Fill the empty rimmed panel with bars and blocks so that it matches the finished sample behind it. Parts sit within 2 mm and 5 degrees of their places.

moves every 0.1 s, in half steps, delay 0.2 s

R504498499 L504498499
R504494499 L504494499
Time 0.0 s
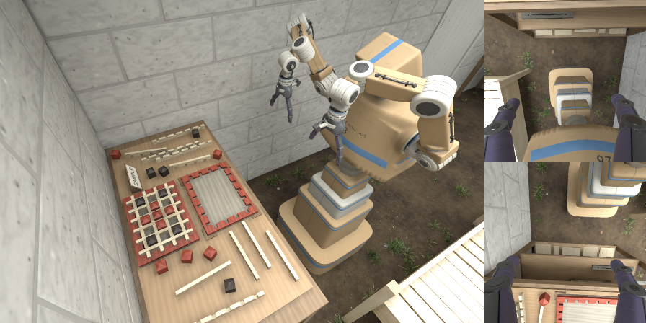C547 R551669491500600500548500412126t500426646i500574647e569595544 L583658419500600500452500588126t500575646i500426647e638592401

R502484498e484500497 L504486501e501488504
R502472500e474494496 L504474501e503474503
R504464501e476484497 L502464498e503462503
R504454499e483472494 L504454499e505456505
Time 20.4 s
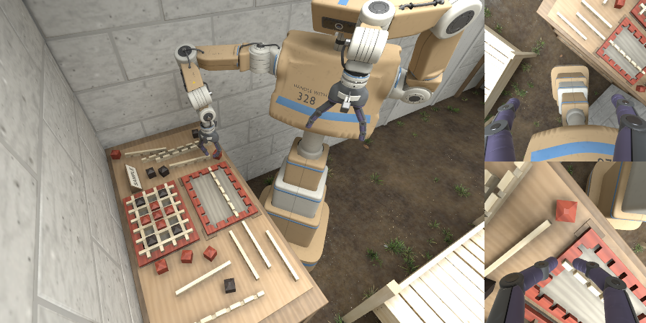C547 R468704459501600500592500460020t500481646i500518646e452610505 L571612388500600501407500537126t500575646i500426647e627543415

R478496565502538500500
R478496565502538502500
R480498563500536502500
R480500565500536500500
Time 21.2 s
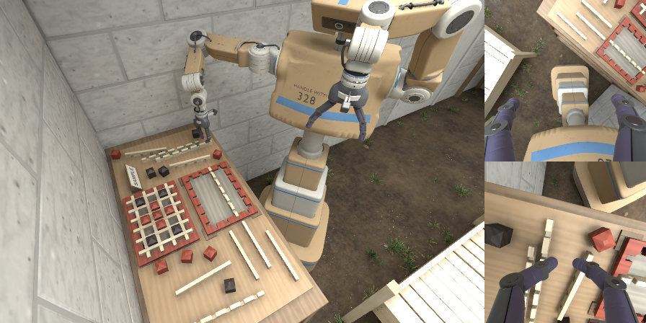C547 R458705486500600500557500418020t500481646i500518646e462606532 L571611388500600501407500537126t500575646i500426647e627543415

R495508521500512500500
R500500508500504500500
hold
hold
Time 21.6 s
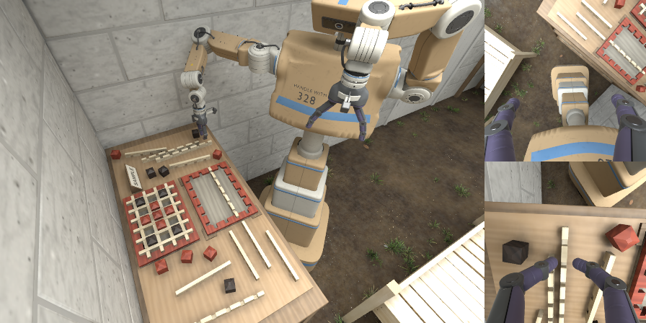C547 R456707492500600500546500411020t500481646i500518646e464606535 L571612388500600501407500537126t500575646i500426647e627543415

R502510500
R500526500
R500538498
R500544498
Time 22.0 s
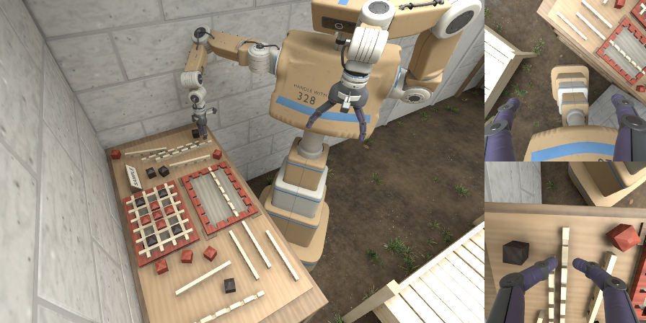C547 R456709493500600500546500411020t500481646i500518646e463606534 L571612388500600501407500537126t500575646i500426647e627543415

R502540500
R503530503
R503514503
R502506500
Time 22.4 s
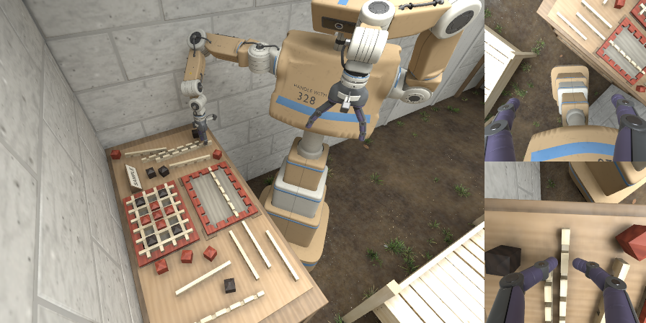C547 R455718492500600501546501411020t500481646i500518646e460608529 L571612388500600501407500537126t500575646i500426647e627543415

R502500500
hold
hold
Rt500504500i500496500
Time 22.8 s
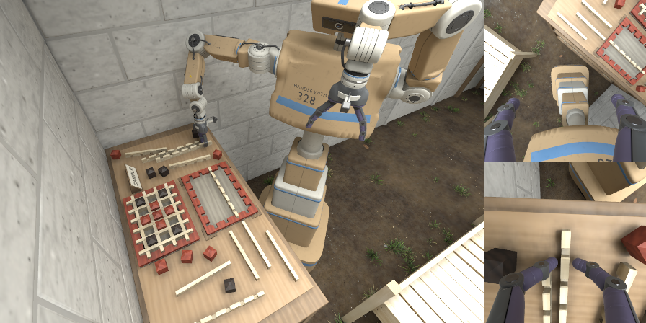C547 R455720492500600500546500411020t500481646i500518646e460608528 L571612388500600501407500537126t500575646i500426647e627543415

hold
Rt500504500i500496500
Rt500504500i500496500
Rt500504500i500496500
Rt500504500i500496500
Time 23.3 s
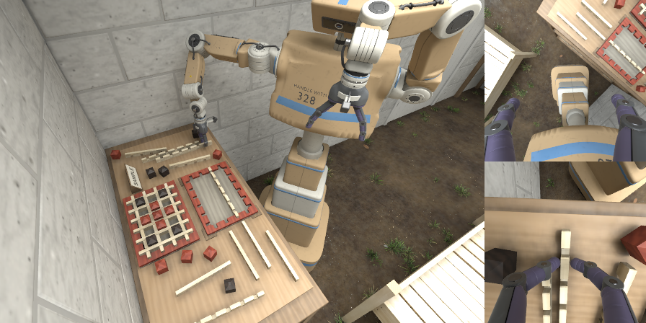C547 R455720492500600500546500411012t500485646i500514646e460608528 L571612388500600501407500537126t500575646i500426647e627543415

Rt500504498i500492497
Rt500515492i500477488
Rt500524486i500465477
Rt500526485i500463475
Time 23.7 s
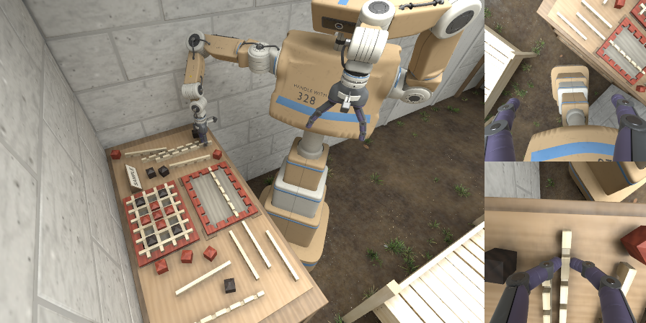C547 R455720492500600500546500411007t500488645i500512646e460608528 L571612388500600501407500537126t500575646i500426647e627543415

R504486501
R504464501
R502440498500498500500i500463476e519494533
R504424493500494500500
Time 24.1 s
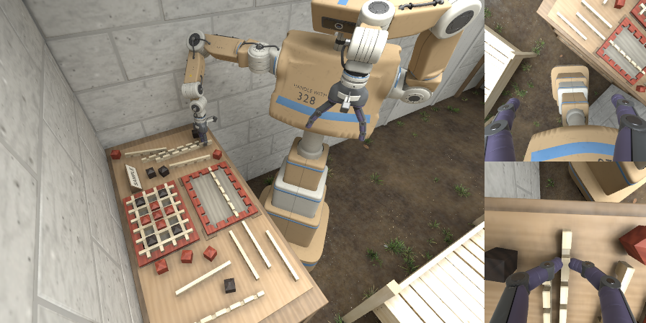C547 R456717492500600500546500411005t500489645i500511645e461607530 L571612388500600501407500537126t500575646i500426647e627543415

R504428482500486500500
R505446466500474500500
R506464454500464500500
R507476450500462500500
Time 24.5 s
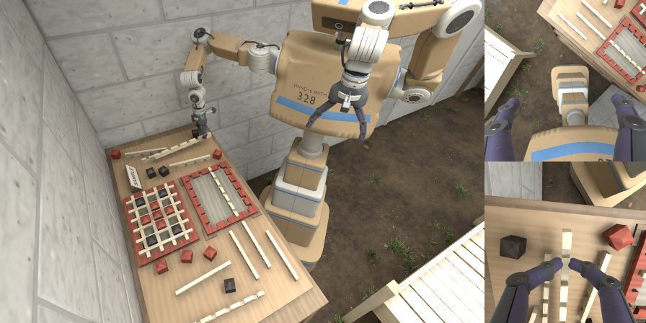C547 R456703488500600500556500417005t500489645i500511645e463606534 L571611388500600501407500537126t500575646i500426647e627543415

R508484453498464502500
R508488453498464502500
R508490453500462500500
R508494453500462500500
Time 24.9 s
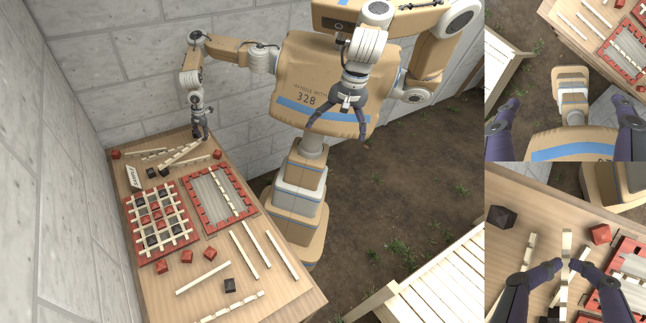C547 R457700477500600499577500436005t500489645i500511645e459607526 L571612388500600501407500537126t500575646i500426647e627543415

R508496453498464502500
R508496453498464502500
R506496454498464500500
R506496452498462500500
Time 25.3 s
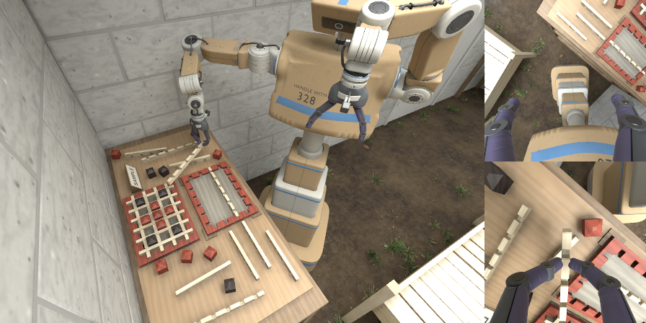C547 R458699467500600498591500459005t500489645i500511645e455608516 L571612388500600501407500537126t500575646i500426647e627543415

R508496453498464502500
R508496453498464502500
R508496453498464500500
R508496453498462500500
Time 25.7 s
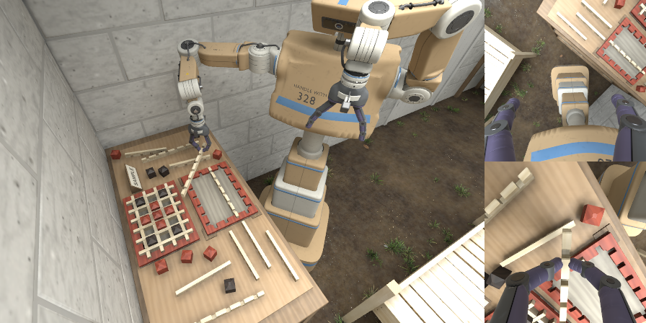C547 R459699456500600497599499486005t500489645i500511645e452610506 L571612388500600500407500537126t500575646i500426647e627543415

R506500452498464500500e495500450
R508502455500464500500e497500448
R508504453500462502500e499504449
R508510453498464502500e501508449
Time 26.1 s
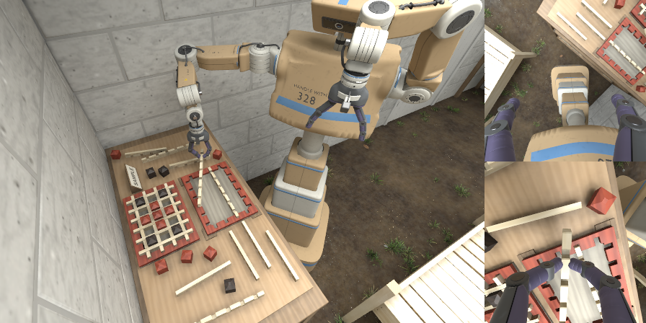C547 R460700446502600497599498513005t500489645i500511645e451610496 L571611388500600500407500537126t500575646i500426647e627543415

R506516454498464500500e503506449
R506522456498466500500
R505530466498474500500
R506538481498486500500
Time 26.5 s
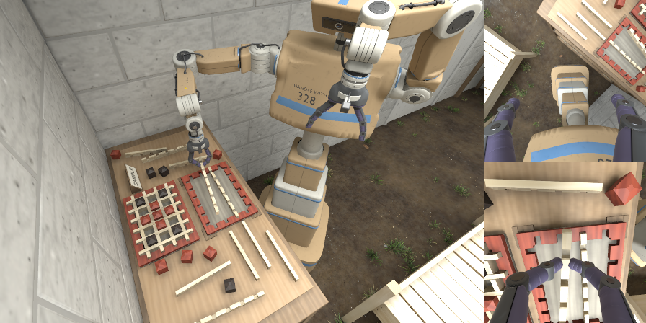C547 R461704436503600498592498540005t500489645i500511645e451612485 L571611388500600500407500537126t500575646i500426647e627543415

R504534493498492502500
hold
hold
hold
